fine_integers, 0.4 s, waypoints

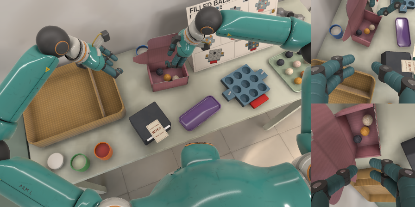R 524 -17 188, 22 37 -90, -97 20 -15, 20, tips 0 -18 145, 12 18 146, -12 19 146. L 489 174 261, 18 -46 -87, -93 -37 1, 28, tips 0 23 145, 12 -22 146, -12 -22 146. Base. Camera 61 112 885, 40 -5 -92, -22 -97 -4
52429,-1732,18808,-17444,20784,2082,1963,0,-1816,14458,1151,1849,14612,-1151,1865,14605,48921,17417,26139,23076,-15558,6058,2802,0,2283,14503,1151,-2229,14616,-1152,-2230,14616,0,0,0

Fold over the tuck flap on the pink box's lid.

52977,-1603,22081,-23684,13468,501,2384,0,-2119,14521,1152,1968,14682,-1151,1984,14676,49945,12030,18451,28120,-8542,7393,2811,0,2221,14497,1151,-2246,14611,-1152,-2246,14611,-6,2,0
